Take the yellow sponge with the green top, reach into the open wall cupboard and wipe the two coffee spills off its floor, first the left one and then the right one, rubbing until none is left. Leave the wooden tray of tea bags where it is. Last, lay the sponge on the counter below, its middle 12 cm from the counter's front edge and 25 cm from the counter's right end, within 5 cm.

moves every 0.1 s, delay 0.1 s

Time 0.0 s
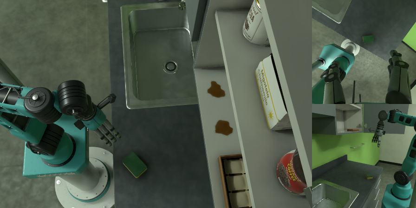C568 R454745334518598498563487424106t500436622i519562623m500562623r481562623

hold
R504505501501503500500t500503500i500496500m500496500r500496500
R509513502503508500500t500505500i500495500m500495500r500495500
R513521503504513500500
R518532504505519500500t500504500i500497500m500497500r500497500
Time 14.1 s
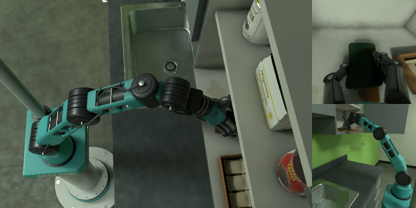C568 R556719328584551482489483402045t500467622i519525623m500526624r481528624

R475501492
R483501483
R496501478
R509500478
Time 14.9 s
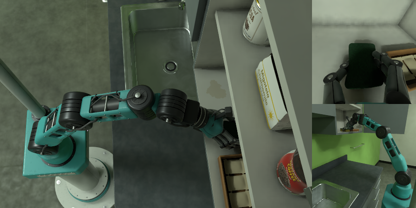C568 R558719320584551482489483402045t500467622i519525623m500526624r481527624

R504500522
R491500521
R480500514
R475501504
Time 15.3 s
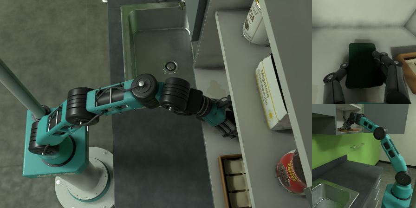C568 R556719328584551482489483402045t500467622i519525623m500526624r481528625

R476500492
R482501482
R496501478
R509500478
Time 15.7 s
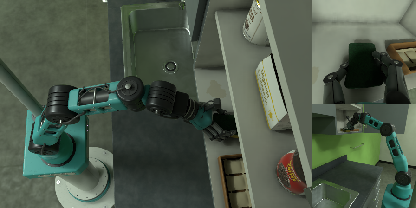C568 R549719322584550482489483402045t500467622i519525623m500526624r481527625

R520500486
R525500496
R524500509
R518500518
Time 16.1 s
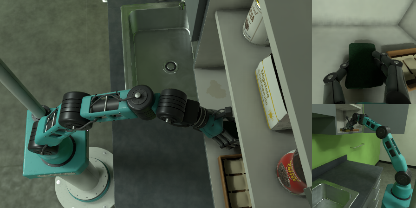C568 R558719320584551482489483402045t500467622i519525623m500526624r481527624

R505500522
R491500521
R479500514
R474501504
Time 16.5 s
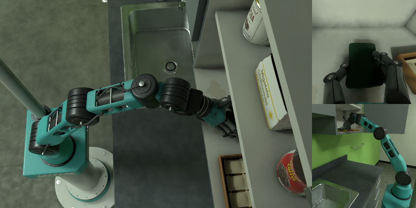C568 R556719328584551482489483402045t500467622i519525623m500526624r481528625

R476500492
R482500483
R484491485
R482480494
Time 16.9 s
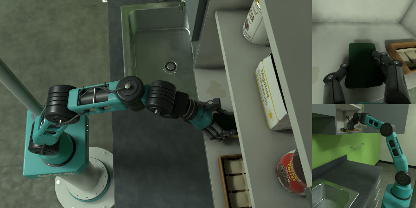C568 R547718323584551482489483402045t500467622i519525623m500526624r481527625

R472478502500500502500
R462482505500501505500
R455488506500501507500
R453495506501501508500
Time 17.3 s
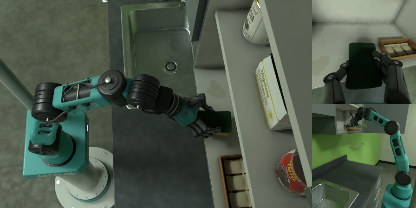C568 R533710325581556481489483402045t500467622i519525623m500526624r481527625

R453496505501502508500
R456496505501502508500
R465497505501501506500
R473498503500501505500
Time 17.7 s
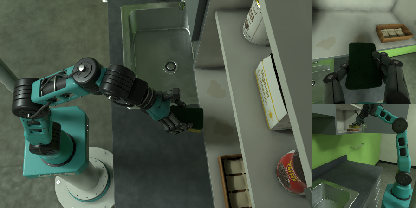C568 R514708328575563481489483402045t500467622i519525623m500526624r481527625

R485500501
hold
R500501500
hold
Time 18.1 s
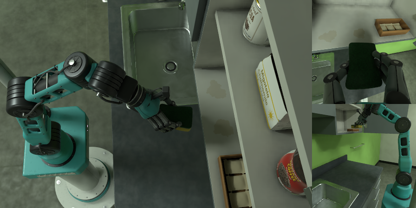C568 R510708328573565480489483402045t500467622i519525623m500526624r481527625

hold
R497512496501501502500
R494525491501503504500
R491537486501505506500
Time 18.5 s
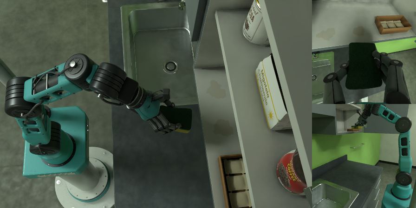C568 R509713326571568479487483402045t500467622i519525623m500526624r481527625

R489546485501507507500
R487549484501507507500
R488551485501506507500
R488552487502505506500
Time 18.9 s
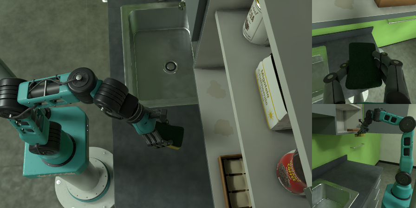C568 R504734320561575474480483404045t500467622i519525623m500526624r481527625

R489553489502505505500
R488553489501505505500
R489553490501504504500
R489553491501503504500
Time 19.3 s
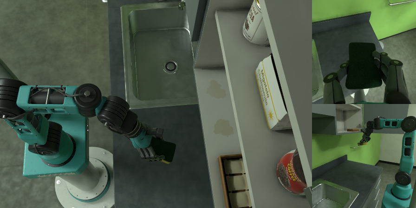C568 R498757315554579472474483405045t500467622i519525623m500526624r481527625

R489553492501503503500
R489554492501503503500
R489553492501503503500
R489553492500503503500
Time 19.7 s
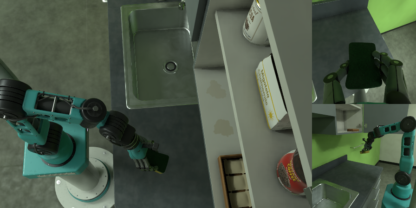C568 R494780312549582470471483406045t500467622i519525623m500526624r481527625

R489553493500503503500
R489554493501503502500
R489554493501502502500
R489553492501502503500
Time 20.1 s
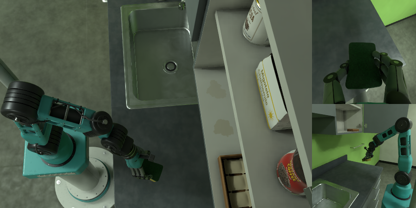C568 R488807308544584469468483407045t500467622i519525623m500526624r481527625

R490552493501503503500
R491550494501503502500
R492546495500502502500
R495540496
